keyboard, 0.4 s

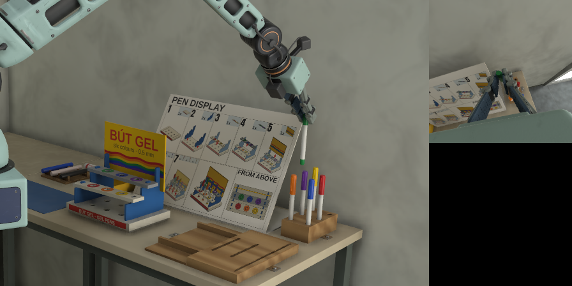R 226 301 1614, 45 68 58, 79 0 -62, 11. Base. Camera 567, 1 23 97, 100 -5 0

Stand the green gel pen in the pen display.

> a92 s17 x11
